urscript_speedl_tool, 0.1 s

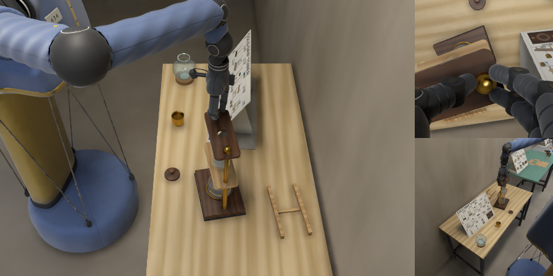R 35 1062 1040, -1 100 1, 23 0 97, 14, tips 0 -20 176, 15 15 178, -15 18 178. Base. Camera 1421, 0 75 66, 100 -1 0

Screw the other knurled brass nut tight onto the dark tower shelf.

speedl(in_tool([0.006, 0.002, 0.000, -0.01, 0.02, 1.81]), a=5)
rq_move(255)
set_thumb([0.000, 0.000, 0.000])
set_index([0.000, 0.000, 0.000])
set_middle([0.000, 0.000, 0.000])
set_base([0.000, 0.000, 0.00])
